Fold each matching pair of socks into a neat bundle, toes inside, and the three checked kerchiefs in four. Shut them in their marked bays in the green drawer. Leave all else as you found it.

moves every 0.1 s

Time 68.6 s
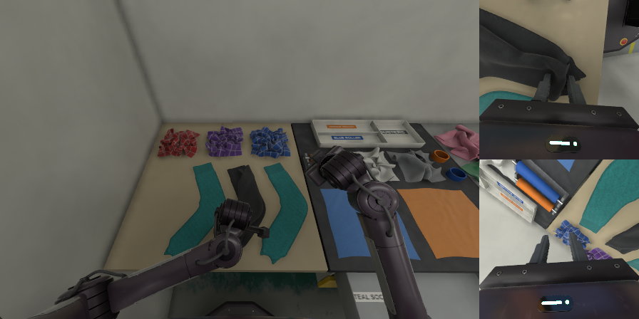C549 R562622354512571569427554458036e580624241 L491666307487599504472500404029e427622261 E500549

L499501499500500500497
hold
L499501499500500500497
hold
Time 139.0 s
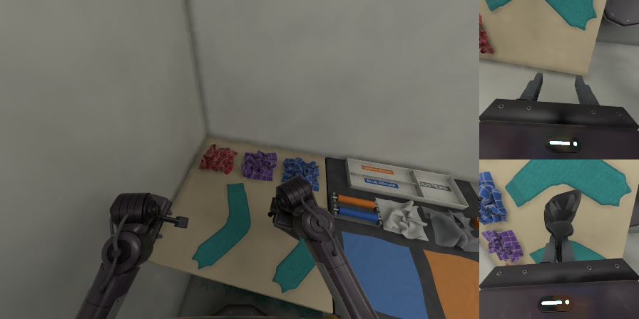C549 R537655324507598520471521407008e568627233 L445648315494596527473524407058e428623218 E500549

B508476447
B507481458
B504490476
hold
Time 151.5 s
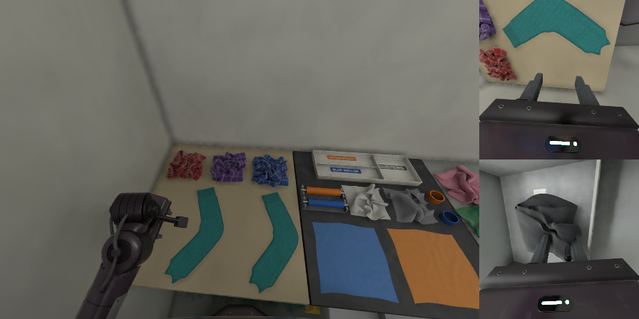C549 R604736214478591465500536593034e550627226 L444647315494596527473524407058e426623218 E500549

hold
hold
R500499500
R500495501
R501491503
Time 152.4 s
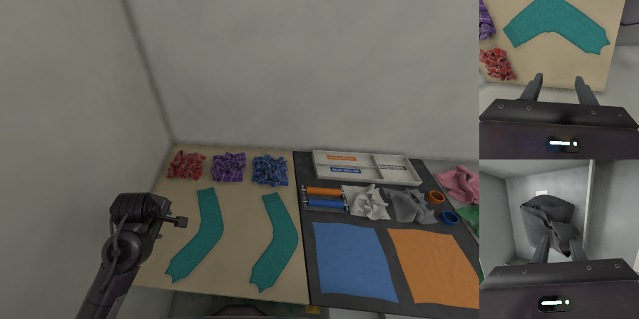C549 R605729217478591465500536593034e548627225 L444647315494596527473524407058e426623218 E500549

R502480505
R503473506
R503470507e497498491
R503471507e501498491
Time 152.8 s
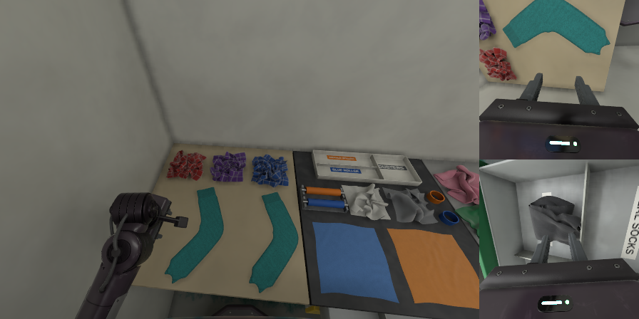C549 R606718220478591465500536593034e545625221 L444647315494596527473524407058e426623218 E500549

R502482505
hold
hold
hold
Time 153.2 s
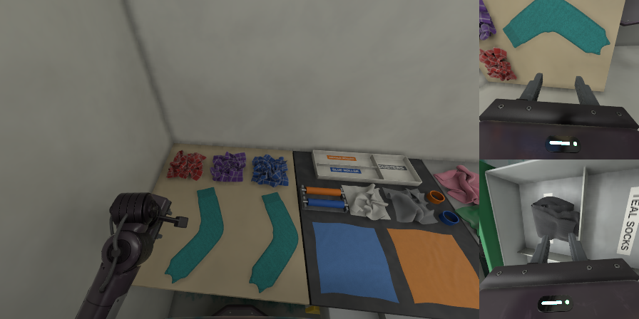C549 R607715220478591465500536593034e546625219 L444647315494596527473524407058e426623218 E500549

R500498500500499500506
R501493502499494499500
R502488504498488498500
R502486505498485498500
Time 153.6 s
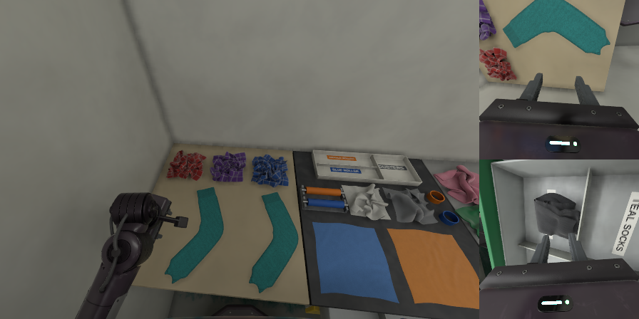C549 R607711222484590460489538592038e546624214 L444647315494596527473524407058e426623218 E500549

R502485506498485498500
R502485506497485498500
R502486506497485498500
R503486506498485498500
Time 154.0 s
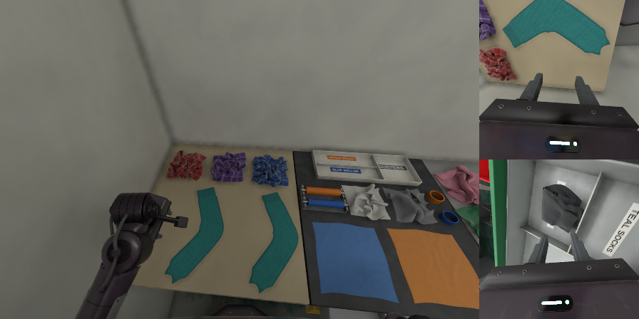C549 R608705225497589454470543585040e550620203 L444647315494596527473524407058e426623218 E500549

R503486506498485498500
R502485507498485498500
R502485507498485497500
R503486507497485498500
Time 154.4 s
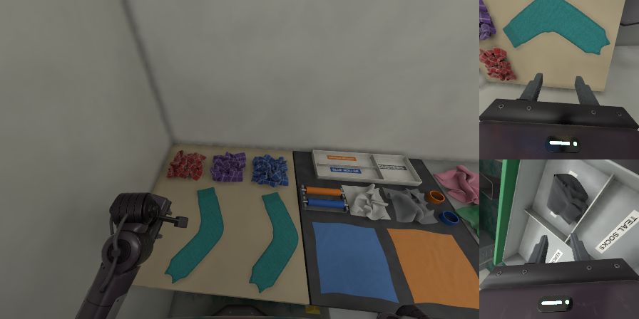C549 R609699228512587452453547574040e558615193 L444647315494596527473524407058e426623218 E500549

R503486507497485498500
R503485507498485498500
R502485507498485498500
R502485507498485498500
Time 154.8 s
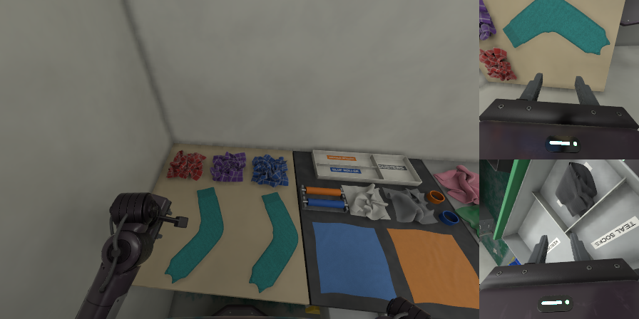C549 R611692232526585453438552559040e572608187 L444647315494596527473524407058e426623218 E500549

R502485507497485498500
R502485508497485498500
R501486510498485498500
R494488517502485501500
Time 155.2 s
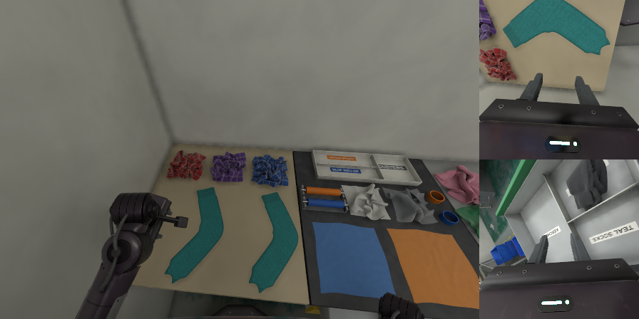C549 R611686237538582458428555542040e588600186 L444647315494596527473524407058e426623218 E500549

R486489525505486504500
R482490529507487504500
R482490530507486504500
R482490529507486505500
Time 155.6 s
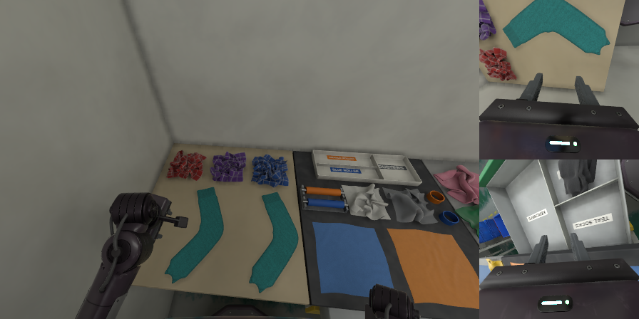C549 R604682250540588475417546530040e592597187 L444647315494596527473524407058e426623218 E500549

R482490530507486505500
R482490530507487504500
R481490530506486504500
R481490529507486505500
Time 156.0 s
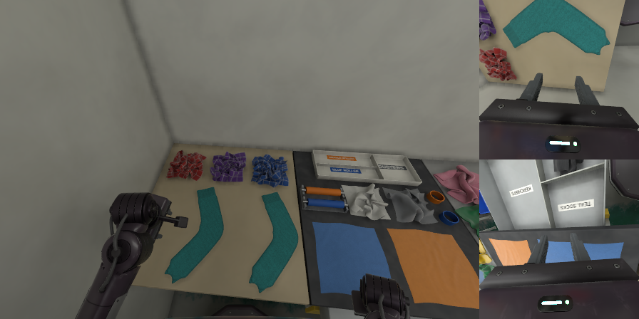C549 R596677263537592492409538516040e593598189 L444647315494596527473524407058e426623218 E500549

R481489529507486505500
R481489529507486505500
R481489530507486505500
R480489529507487504500
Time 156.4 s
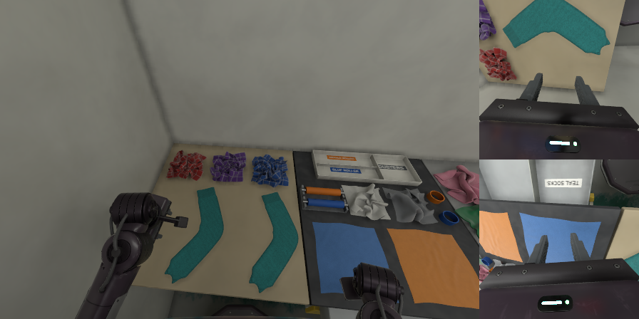C549 R588673276530595509405530500040e585602187 L444647315494596527473524407058e426623218 E500549

R480489529507487504500
R481490529507486505500
R481489529506486505500
R481490526503485502500
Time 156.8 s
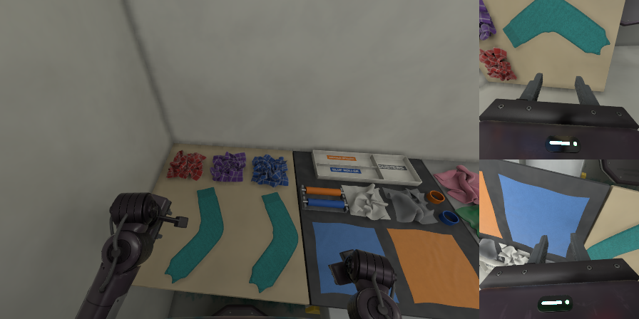C549 R579668289521595522405525482040e572609188 L444647315494596527473524407058e426623218 E500549

R482493524501484499500
R484495524499483498500
R485494524499483498500
R484493523499483498500
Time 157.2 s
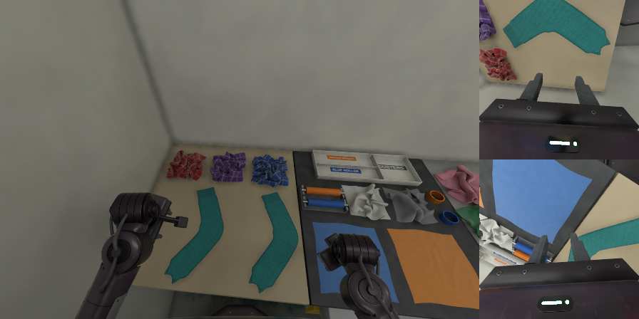C549 R572666300518595526414528458040e578613197 L443647315494596527473524407058e426623218 E500549

R482494523499483498500
R482494523498484499500
R482493523498484499500
R483493523499483498500
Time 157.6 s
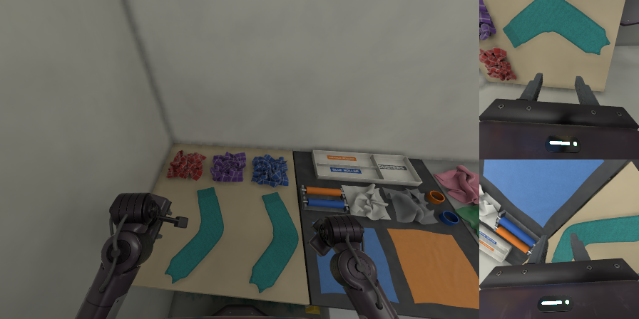C549 R565663311513595527428528437040e577619207 L444647315494596527473524407058e426623218 E500549

R483494524499483498500
R483494523499483499500
R483493523499483499500
R483493523499484498500
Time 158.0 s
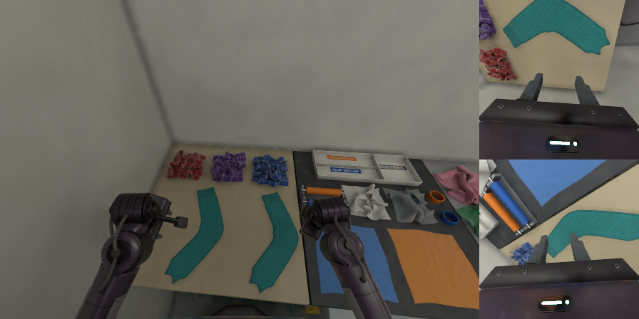C549 R557661322509596528447528420040e572624218 L444647314494596527473524407058e426623217 E500549

R483494523499484498500
R483494523499483498500
R483493523499483498500
R484493523499484498500
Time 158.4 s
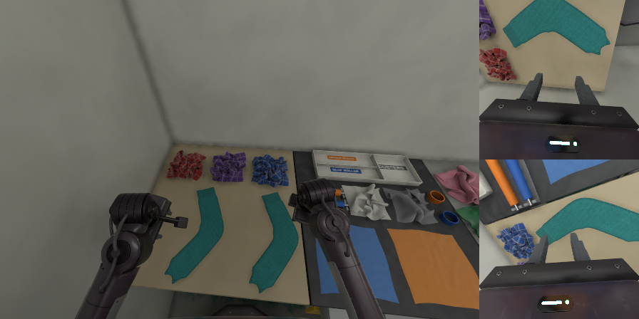C549 R550658332505596528470528409040e566627229 L444647314494596527473524407058e426623217 E500549

R484494523499484499500
R483494523499483499500
R483493522499483498500
R484493522499483498500
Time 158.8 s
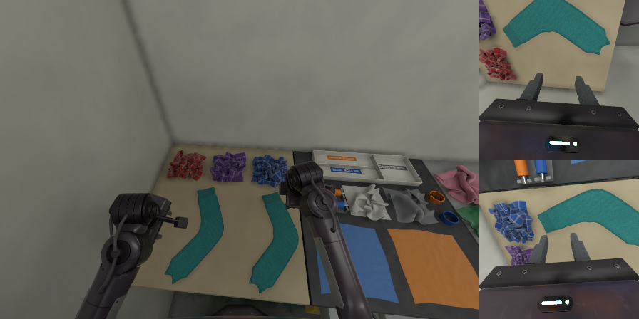C549 R543656343500596526496526404040e559628241 L444647314494596527473524407058e426623217 E500549

R485494521499485498500
R491496513499491499500
R497498503500497500500
hold
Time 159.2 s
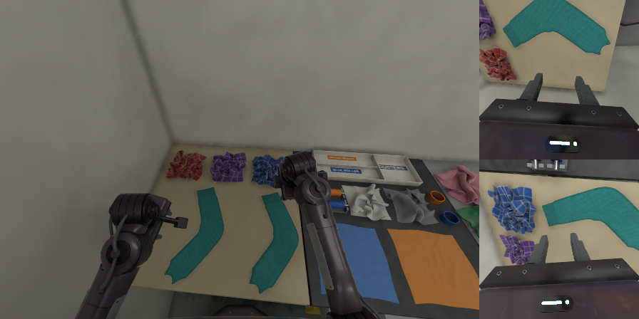C549 R539655347499597525507525403040e556627248 L444647314494596527473524407058e426623217 E500549

R501499498
hold
hold
R501500500
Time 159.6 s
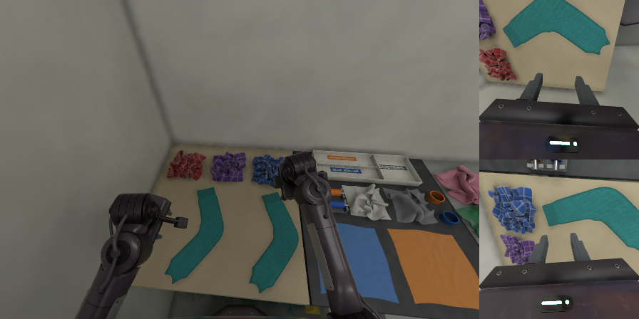C549 R539655348499597525507525404040e556627248 L444647314494596527473524407058e426623217 E500549

R501500500
hold
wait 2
R500503499e502504501 L500503499e501504502
R501510499e502510501 L500509499e501511502
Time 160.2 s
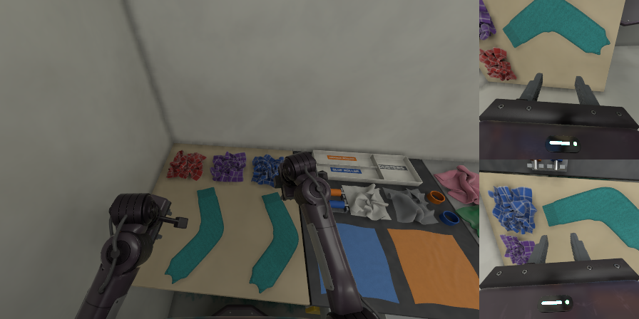C549 R539655348499597525507525404040e556627248 L444647314494596527473524407058e426623217 E500549

R501516499e501517501 L501516499e500518502
R500521499e500520501 L501521499e501521501
R500526499e500521500 L500526499e502521499
R500525499e500520500 L500525499e502521499
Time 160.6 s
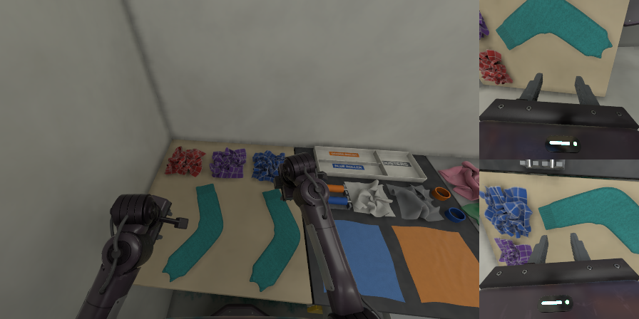C549 R540656348499597525507525403040e556627248 L444649314494596527473524407058e426623216 E500549

R500521499e500520500 L501521499e501521501
R500518499e500520501 L500519499e500521502
R500519499e500520501 L500519499e500521502
R500519499e500520501 L500519499e500521502
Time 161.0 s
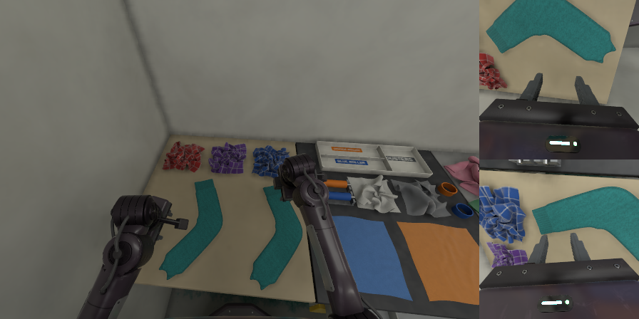C549 R539657348499597525507525404040e557627248 L444649314494596527473524407058e426623216 E500549

R501519499e500520501 L501519499e500521502
R501519499e499520501 L501519499e501521502
R501518499e499520501 L500518499e501521502
R500519499e500520501 L500519499e501521502
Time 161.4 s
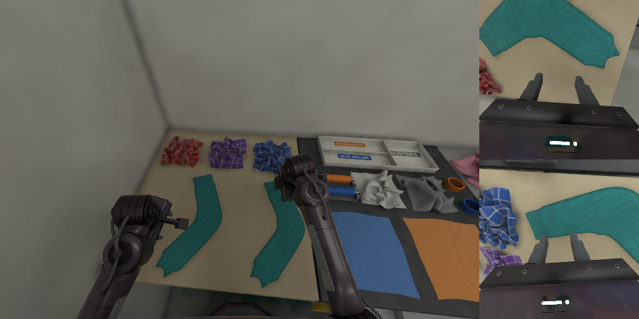C549 R540656348499597525507525404040e557627248 L444649314494596527473524407058e426623216 E500549

R500517499e500520502 L500517499e500521502
R500512499e499518503 L500512499e499520504
hold
L501500499
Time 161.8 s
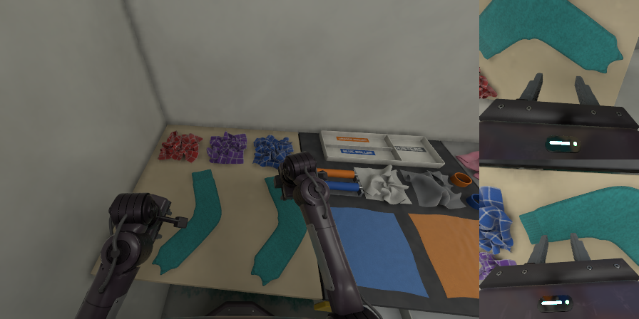C549 R540654348499597525507525403040e556627248 L444647314494596527473524407058e426623217 E500549

hold
hold
hold
R499502505498498500500 L515502492498503499484
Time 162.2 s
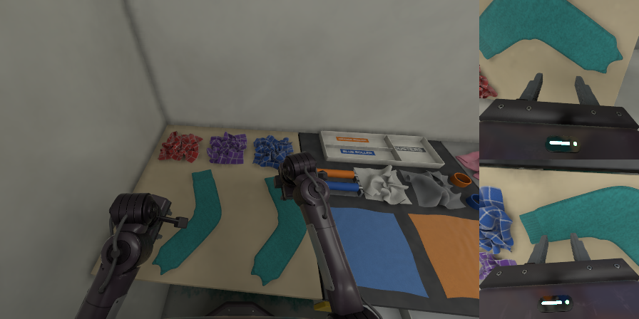C549 R539655348499597525507525404040e556627248 L444647314494596527473524407058e426623217 E500549

R498503511496497499500 L530503485497506498500
R498503514495497499500 L535503482497507499500
R499503514495497500500 L535503482496507499500
R499503513496497500500 L535503483496507498500
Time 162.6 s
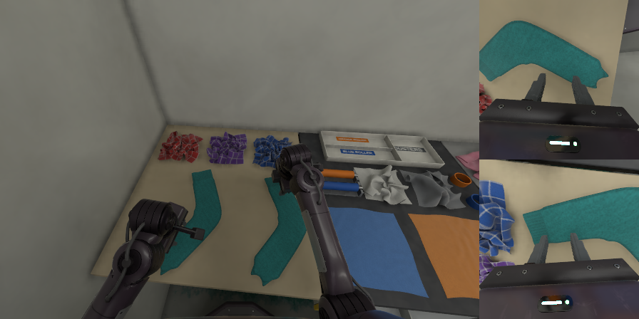C549 R539656353498598518512518402040e554625257 L458649307498597522464520409042e422622218 E500549

R498502513496497499500 L536503483496507497500
R498502513495497499500 L535503482496507497500
R498503513495497500500 L535503482496507498500
R499503513496497500500 L535503482496507498500
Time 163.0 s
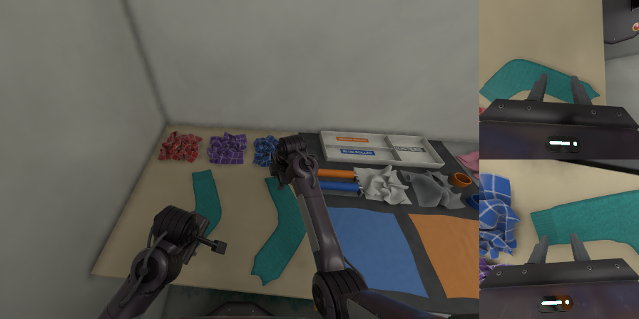C549 R538658360498599511516511402040e552621266 L473650300503599516455516412042e422623221 E500549

R499502512496497499500 L535503483496507498500
R499503509497498499500 L534504487497506499500
R499504506498499500500 L531505492497504500500
R499504505498499500500 L530506494497503501500
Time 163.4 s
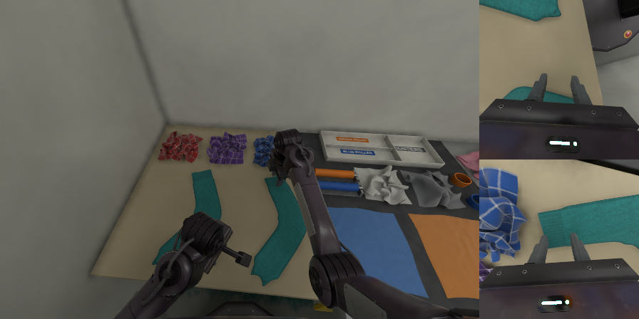C549 R537660364499600505519505402040e551618272 L487652294505599511448512415042e425625226 E500549

R499504505498499499500 L530506494498503501500
R499504505498499499500 L530506494498503500500
R499505504497499500500 L530506494497503500500
R498504505498499500500 L530506494497504501500
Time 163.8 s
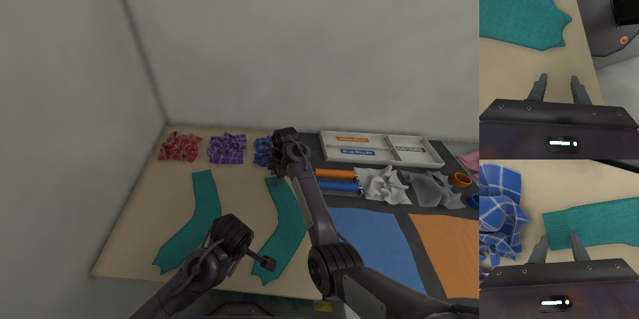C549 R537662367500600501521501402040e550615277 L501655292504600507444508417042e432627234 E500549

R498504505498499499500 L530506494498504501500
R499504505498499499500 L529505494498503501500
R499504504498500500500 L527505494498502501500
R499502502499500500500 L517503496499502500500
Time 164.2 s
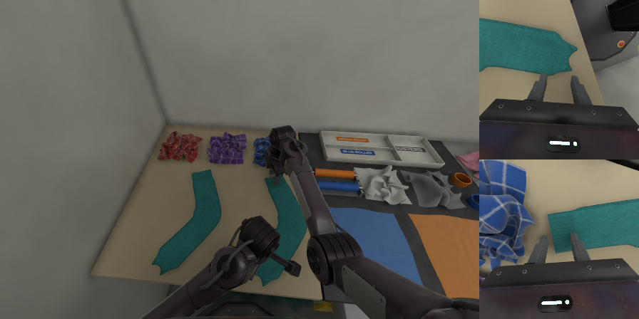C549 R536664369500600498522498402040e550612281 L513658290502600503440503420042e440628239 E500549

hold
hold
hold
hold
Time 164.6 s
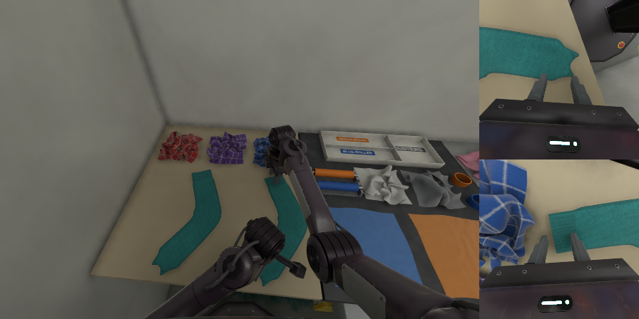C549 R536664369501600498522498403040e550612281 L515658289502600503439504421042e441628240 E500549

hold
hold
R499499499
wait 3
R499502498
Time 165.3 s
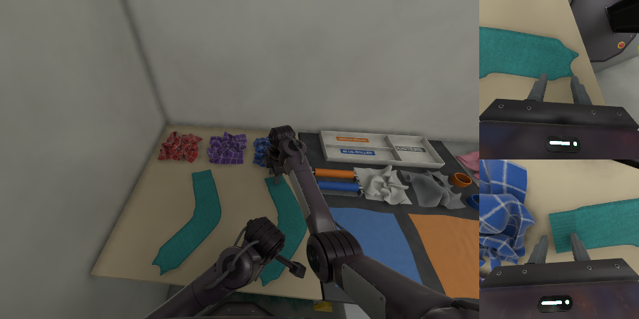C549 R536664369501600498522498403040e550612281 L515658289502600503439504421042e441628239 E500549

R500505498
R500507498
R500506499
R500503499
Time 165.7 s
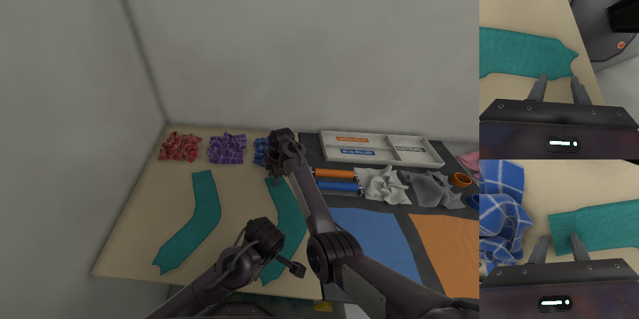C549 R536667369501600498522498403040e550612281 L515658289502600503439504421042e441628240 E500549

hold
hold
R500502499500500500497
hold
hold
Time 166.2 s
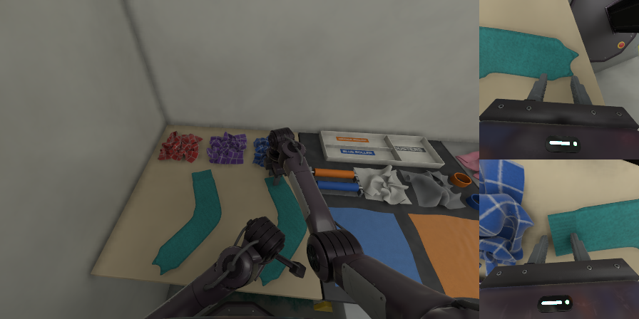C549 R536667370501600497522497403040e550612282 L515658290502600503439504421042e441628240 E500549

hold
R500502499500500500497
hold
R500502499501500500497
